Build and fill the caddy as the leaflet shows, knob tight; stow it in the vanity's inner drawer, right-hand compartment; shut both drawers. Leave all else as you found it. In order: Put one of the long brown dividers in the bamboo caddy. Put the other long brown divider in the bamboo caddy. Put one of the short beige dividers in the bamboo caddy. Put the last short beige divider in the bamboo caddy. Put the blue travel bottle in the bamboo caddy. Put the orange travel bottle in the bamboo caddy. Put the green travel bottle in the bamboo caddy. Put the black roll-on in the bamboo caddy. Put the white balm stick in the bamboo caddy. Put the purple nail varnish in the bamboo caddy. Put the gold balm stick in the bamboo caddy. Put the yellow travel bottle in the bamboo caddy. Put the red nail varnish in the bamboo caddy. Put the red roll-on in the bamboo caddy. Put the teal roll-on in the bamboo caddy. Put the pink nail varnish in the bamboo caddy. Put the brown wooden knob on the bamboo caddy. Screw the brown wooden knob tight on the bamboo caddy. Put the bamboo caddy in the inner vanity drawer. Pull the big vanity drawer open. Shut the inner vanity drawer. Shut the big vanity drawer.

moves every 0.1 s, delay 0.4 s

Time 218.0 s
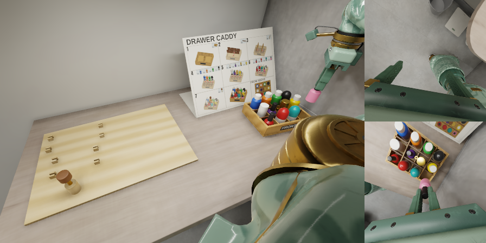C543 R611572373500600500550499587015e613539303 L401574207500600500575500567110e404525134 E448542

R500529501
R500531500e499523499
R500530500
R500528500
R500525500
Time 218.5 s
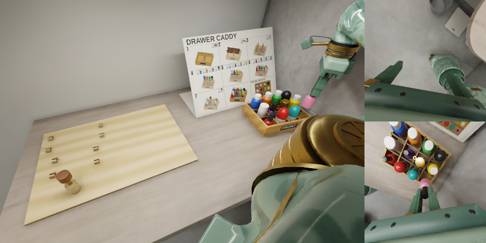C543 R611581373501600500550500587015e613543303 L401574207500600500575500567110e404524134 E448542

R500519499
R500512499
R500506500
hold
hold
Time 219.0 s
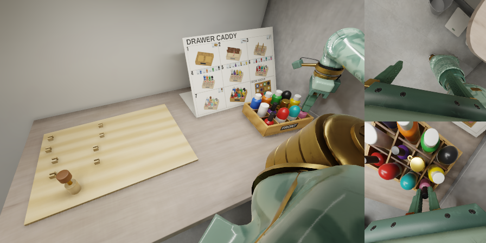C543 R611596373501600500550500587015e613552302 L401574207500600500575500567110e404524134 E448542

R500500500500500500510
R500500500500500500509
hold
hold
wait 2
R501494499e500500500
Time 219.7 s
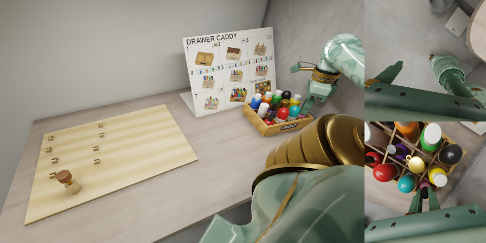C543 R611599373501600500550500587015e613554302 L401574207500600500575500567110e404524134 E448542

R501484500e500496501
R499471499
R497459499
R485462494500498500530
R467477487500496500500e503486495
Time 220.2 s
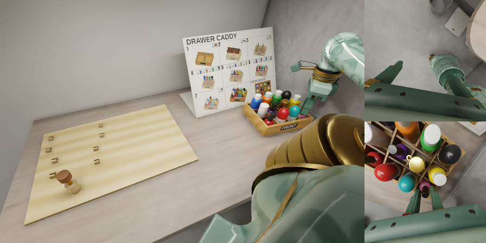C543 R611597373500600500550500587024e613554302 L401574207500600500575500567110e404525134 E448542

R454491482500494500500
R449498481499493501500
R448500480499494501500e501493498
R448500480499494501500e499495503
R448501480499493501500e498494507
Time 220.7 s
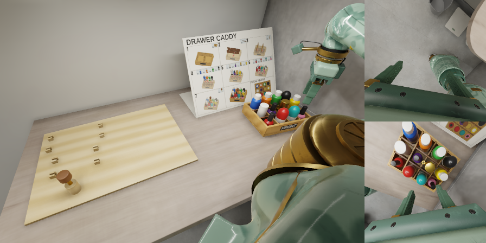C543 R601581370501600501547499589054e614544301 L401574207500600500575500567110e404524135 E448542

R447501480500493501500e496493511
R447501480500494501500e494492515
R448500480499494501500e491494521
R447500480499493501500e487494527
R447500480500493501500e485495530
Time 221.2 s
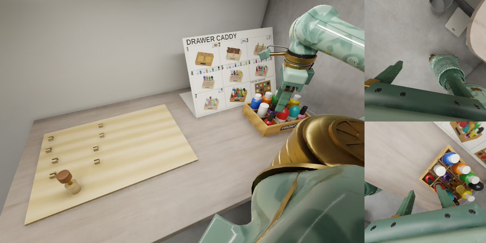C543 R573581359501600501535499594054e614541301 L401575207500600500575500567110e404525135 E448542

R447500480500494501500e480498535
R447501480499494501500
R447501481499493501500
R447500481500493501500
R447500480500493501500
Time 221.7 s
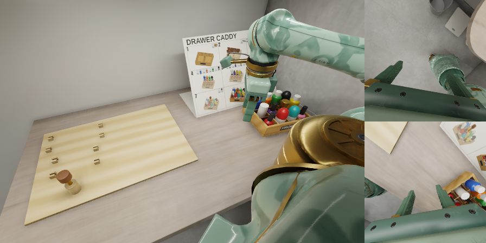C543 R545581348501600501524499597054e609537313 L401575207500600500575500567110e404525135 E448542

R447500480500494501500
R448500480500494501500
R447499480500493501500
R447499481500493501500e437505526
R448500481500494501500e437502519
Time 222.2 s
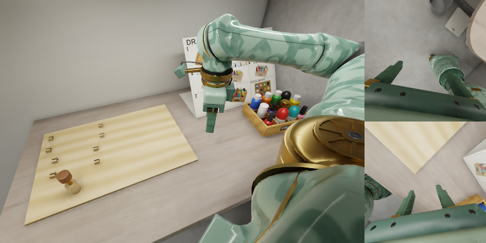C543 R516581338501600500512499599054e590537335 L401575207500600500575500567110e404524135 E448542

R448499480500494501500
R448499480500493501500
R447500481500493501500
R448500481500494501500
R448500481500494501500
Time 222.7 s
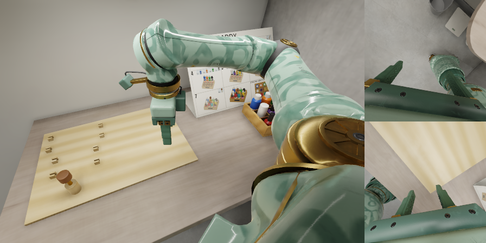C543 R488581327501600500500500600054e557541351 L401575207500600500575500567110e404524135 E448542

R448499481500493501500e445504488
R448500480500493501500e447505484
R447500480500493501500e448504480
R449500481500494501500e452503477
R451500482500494501500e456504474
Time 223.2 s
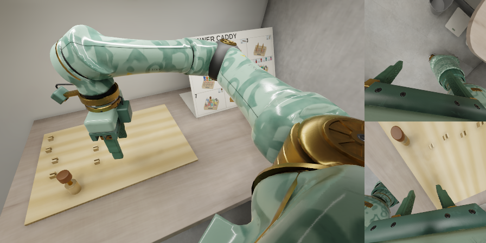C543 R460581317501600500488500599054e524541351 L401575207500600500575500567110e404524135 E448542

R460504486500495501500
R475510491500497502500
R489511497
R496506500
hold
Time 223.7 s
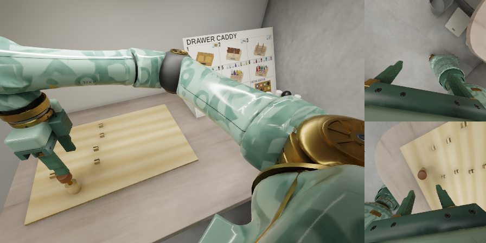C543 R433582306502600500476501597054e497543340 L401575207500600500575500567110e404525135 E448542

hold
hold
R502507500
R502514499
R502519499
R501520499
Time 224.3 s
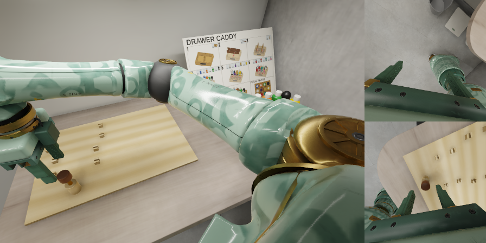C543 R428585305500600500475500597054e491547336 L401575207500600500575500567110e404525135 E448542

R501518499
R501514500
R501507500
hold
hold
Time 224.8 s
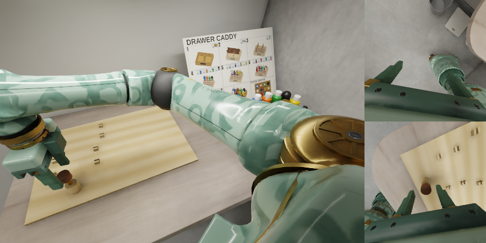C543 R428593304500600500475500597054e492552335 L401575207500600500575500567110e404525135 E448542

R500499500501500500460
R500499500500500500460
R500499500500500500460
R501500500500500500473
R501498500e499503499
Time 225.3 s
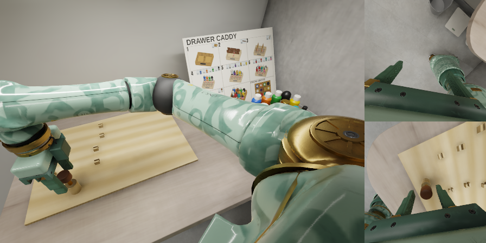C543 R428597304500600500475500597054e493555335 L401575207500600500575500567110e404525135 E448542

R501490500500499500500
R504480501500498500500
R517475507500494500500
R532477514500489499500
R544484520500485499500
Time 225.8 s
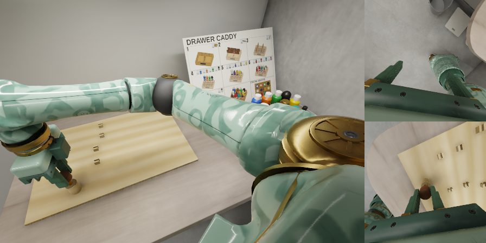C543 R428596304500600500474500597026e493555335 L401575207500600500575500567110e404524135 E448542

R549491523500482499500e543499523
R551495523500481498500e547504521
R551495523500481498500e549502518
R551495522500482499500e551501514
R552495523500482499500e554497511
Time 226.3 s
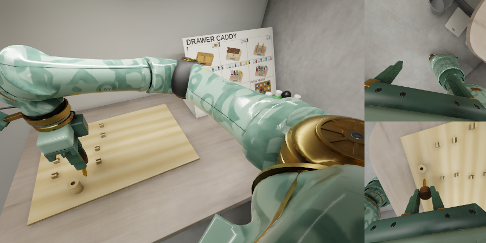C543 R443586311499600500457499590026e502549343 L401575207500600500575500567110e404525134 E448542

R551496522500482498500e557493508
R551495523500481498500e557494503
R551495522500481499500
R551496522500481499500
R551495523500482499500
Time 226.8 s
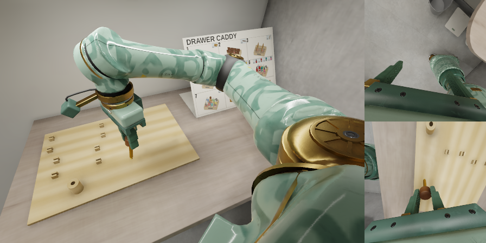C543 R470583324499600500429499570026e530550352 L401574207500600500575500567110e404525134 E448542

R551495523500482499500
R552495522500481499500
R552495522500481499500
R550495522500482499500
R550494522500482499500
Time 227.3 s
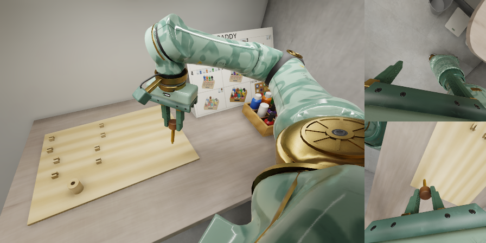C543 R497580336499600500409499542026e562547350 L401575207500600500575500567110e404525134 E448542

R550494522500482500500
R551494523500481500500
R550495523500481500500
R550495522500481499500e521499472
R549494522500482499500e517505477
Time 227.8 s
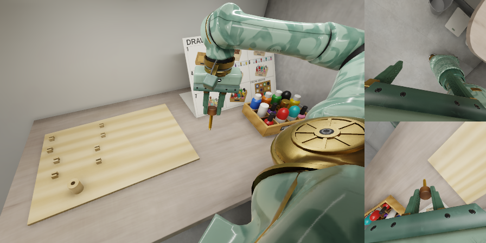C543 R524578348500600500400500508026e592532333 L401575207500600500575500567110e404525134 E448542

R550494523500481499500
R550495523500481499500
R550495523500481499500
R550495523501481500500e505512493
R549495522501481500500e503513497
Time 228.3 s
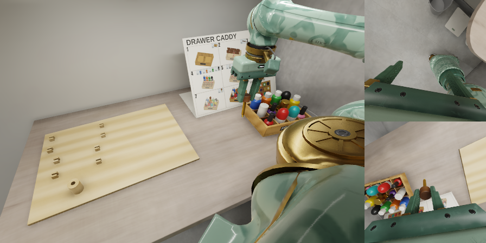C543 R551575361499600500403499474026e606528316 L401575207500600500575500567110e404525135 E448542

R547495522500482499500e501512500
R543495521500484499500e498509505
R534496516500487499500e497508507
R523497511501491499500e498505505
R511498506501495499500e499502503
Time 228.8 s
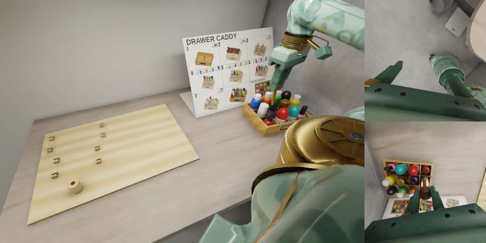C543 R578573373499600500418499443026e610533310 L401574207500600500575500567110e404525134 E448542

Re499501502
hold
hold
R500499500
hold
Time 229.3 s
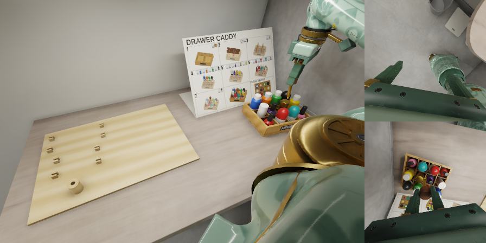C543 R592572379500600500429500430026e609536312 L401575207500600500575500567110e403525135 E448542

R500501501502500502500
R499504501506500506500
R499509501509500508500
R499515501509500508500
R499519501506500506500
R499520501
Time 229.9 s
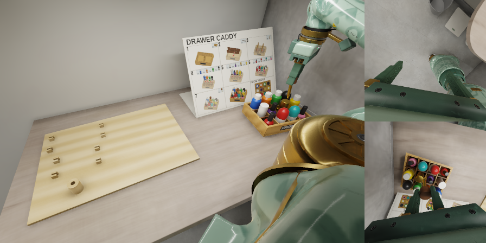C543 R592572380499600501429500430026e609537311 L401574207500600500575500567110e404524134 E448542

R500515500501500501500
hold
R500501499
hold
hold
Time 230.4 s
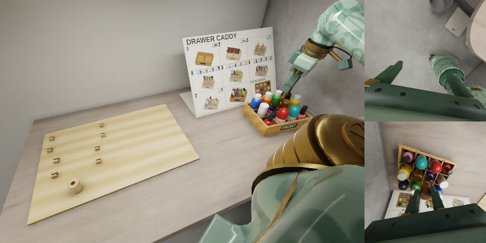C543 R591580380488598513429501430026e612547305 L401574207500600500575500567110e404525134 E448542

R501502499
R501505499
R500507499
R500507500
R500506500e499506501
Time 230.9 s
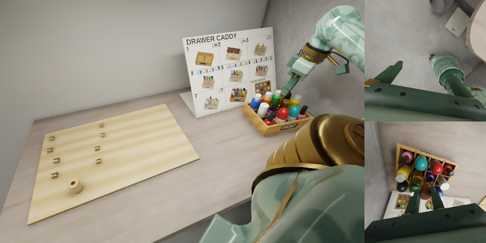C543 R591582380487598514429501429026e612548305 L401574207500600500575500567110e404524134 E448542

R500505500
R500503499
hold
hold
hold
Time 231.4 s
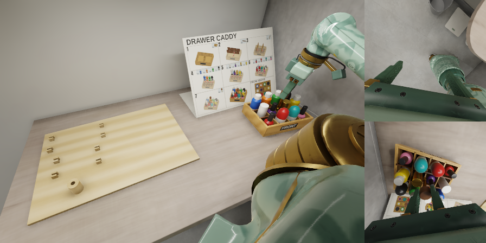C543 R591586380487598514429501430026e612550304 L401575207500600500575500567110e404525134 E448542

R500503499499499500520
hold
R500501500500500500500
R500499500
hold
hold
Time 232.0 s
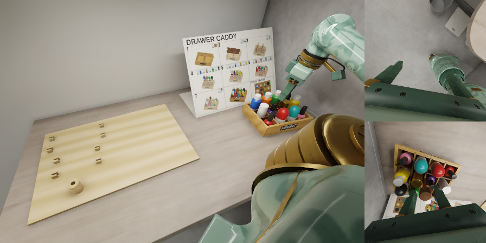C543 R591586380487598513430500429046e612551304 L401575207500600500575500567110e404525135 E448542

R500499500498500498500
R501499499495500494500
R501498499492500492500
R500498499491500492500
R500499499493500493500
hold
R501499500
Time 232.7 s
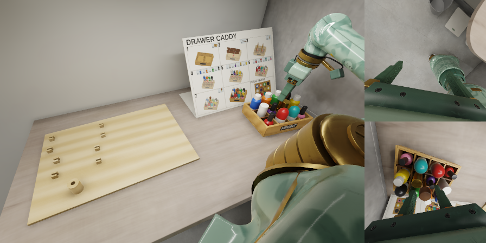C543 R591586380491599510429501429046e611549306 L401575207500600500575500567110e403525135 E448542

hold
R500500500500500500460
R500500500500500500460
R500500499500500500462
hold
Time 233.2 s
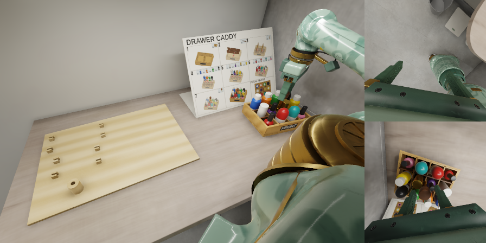C543 R591586380500600500429500429046e610543311 L401575207500600500575500567110e404525135 E448542

hold
hold
R500499499e499508501
Re498514502
Re497516503
Re497517502
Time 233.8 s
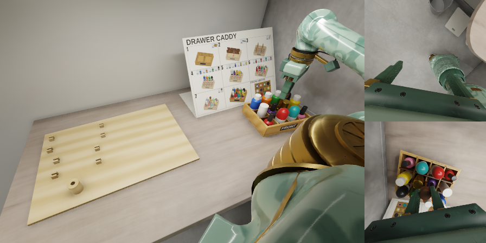C543 R591586380500600500429500429026e610543311 L401575207500600500575500567110e403525134 E448542

Re498515502
hold
hold
R500499500501507500500
R500499499501515500500
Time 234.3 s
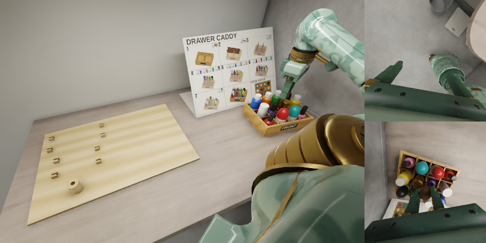C543 R591586380501600500429500429026e608550312 L401574207500600500575500567110e404525134 E448542

R500499499501524500500
R500499499500533500500e502493498
R501499499500542500500
R500499499500548500500
R500499499500551500500e503485496
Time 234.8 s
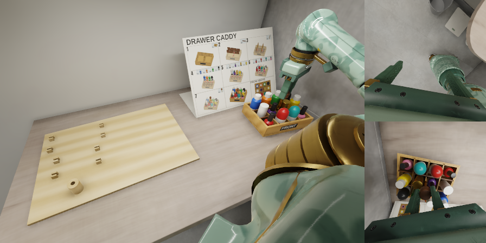C543 R591586380500600500419500441026e608550312 L401575207500600500575500567110e404525134 E448542

R501500498500552500500
R501500498500552500500e502487497
R501500498500552500500
R500500498499552500500e500485499
R500500498499553500500
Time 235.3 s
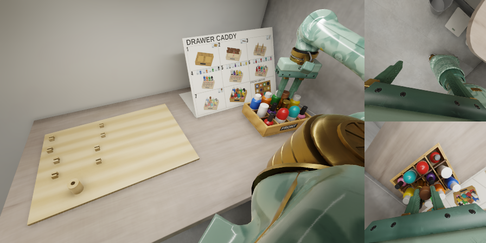C543 R591586380500600500402500522026e610544311 L401575207500600500575500567110e404524134 E448542

R501500498499552500500e500485498
R501500498499552500500
R501500498499553500500e499485499
R501500497499553500500
R501500497499553500500
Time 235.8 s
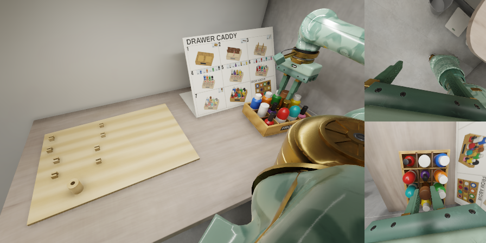C543 R591586380500600501464499593026e610536310 L401574207500600500575500567110e404524134 E448542

R501500497499552499500e497484500
R500500497499552499500
R500500497499553500500
R500500497499553500500e495483501
R500500497499552500500
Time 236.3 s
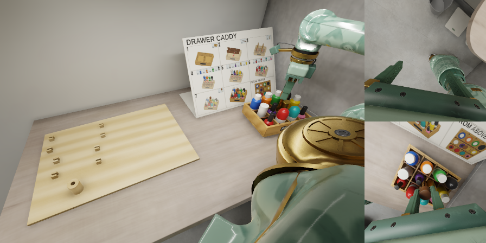C543 R591586380500600501558499581026e609528309 L401575207500600500575500567110e404525134 E448542

R500500497499552500500
R500501497499552500500e492483502
R500501497499552500500
R499501497499552500500
R499501497499553500500e490483504
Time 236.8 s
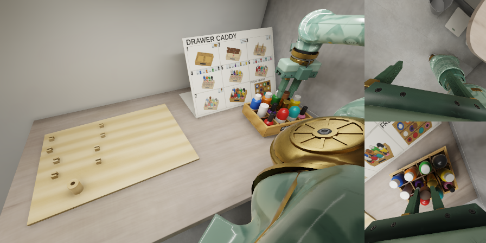C543 R591586380500600501600500495026e607519310 L401575207500600500575500567110e403525134 E448542

R499501497499553500500
R499501497499552500500
R499501497499552500500
R499501497499552500500e486484506
R499501497499549500500
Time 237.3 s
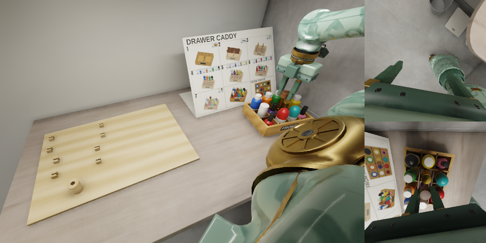C543 R592586380500600501551501414026e602509311 L401574207500600500575500567110e404525134 E448542

R499501497499543500500
R499501497499536500500
R499501497499527500500
R499501497499517500500
R499501497499509500500
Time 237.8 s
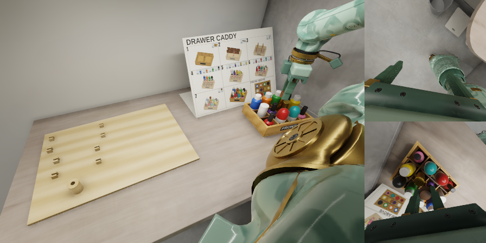C543 R592586380500600501459501409026e595500314 L401575207500600500575500567110e403525134 E448542

hold
hold
R499501498499499500516
hold
hold
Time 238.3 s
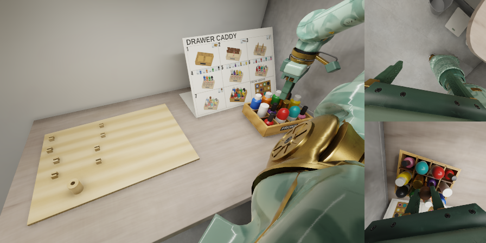C543 R592586380500600501429501430026e590495316 L401575207500600500575500567110e404525134 E448542

R500500499
R500500499500499500500
R500500499500493500500
R500499500500485500500
R501499500500474500500
R501500500500465500500
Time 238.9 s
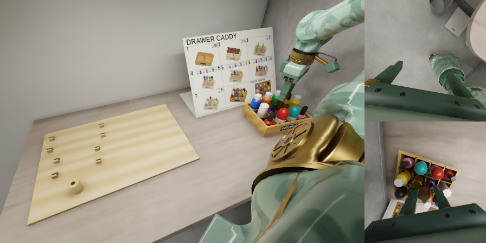C543 R591586379500600501429501429042e590496316 L401575207500600500575500567110e404525134 E448542

R500500500499456500500
R500499500499449500500
R500499500500447501500e518520493
R501499499500447501500
R501500500500446500500
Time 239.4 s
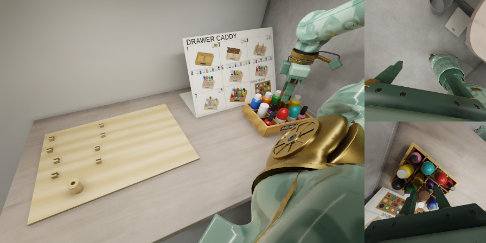C543 R591586379501600500468501405042e593499314 L401575207500600500575500567110e404525135 E448542

R500500500500445500500
R500499500500446500500e511520496
R500499500500446500500
R500500500500445500500
R500499500499445500500e508519499
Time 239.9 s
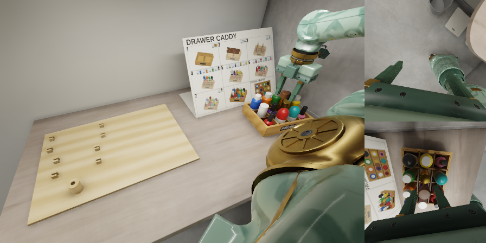C543 R591586380500600500563500423042e602508311 L401575207500600500575500567110e404525135 E448542

R500499499499446500500
R501500500500446500500
R501500500500446500500e505518499
R500499500500446500500
R500499500500446500500e503518500
